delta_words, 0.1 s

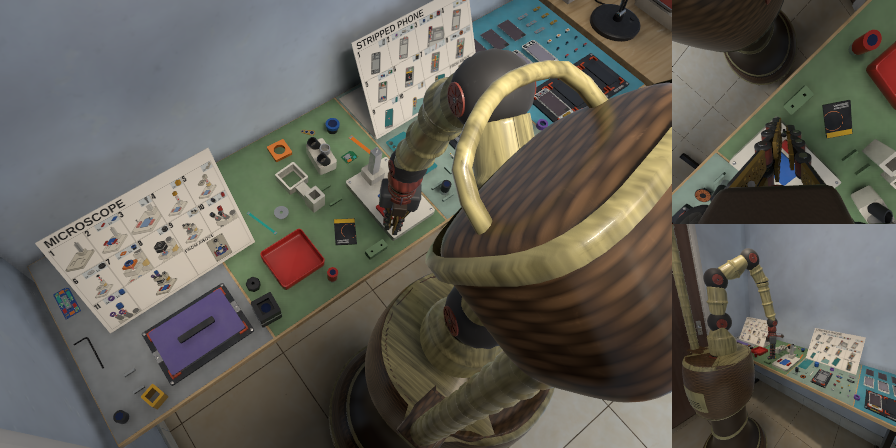R 179 1202 623, -1 100 0, -100 -1 9, 7. Base. Camera 2092, 3 89 46, 100 -3 0

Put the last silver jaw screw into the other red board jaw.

R right 29 up 1 away 53 cw 2 close 7 B500500500
